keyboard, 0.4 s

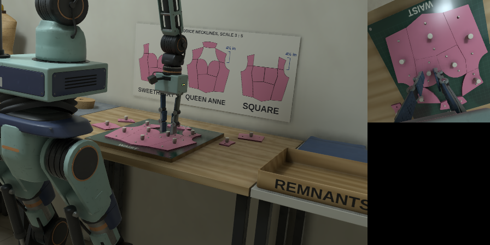R -27 365 1465, 0 100 0, -83 0 55, 30. Base. Camera 417, 2 23 97, 100 -7 0

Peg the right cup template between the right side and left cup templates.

> r85
